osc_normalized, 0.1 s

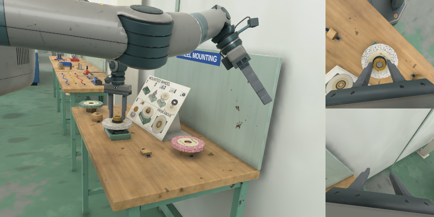R 819 109 352, 64 -10 -77, -16 -99 0, 74. L 274 563 99, 1 0 -100, -98 18 -1, 55. Base. Camera 569 -632 490, -6 96 -26, 99 8 7

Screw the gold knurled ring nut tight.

[0.000, 0.000, 0.000, 0.000, 0.000, 0.000, -0.16, 0.000, 0.000, 0.000, 0.000, 0.000, 0.292, 0.14, 0.000, 0.000, 0.000]
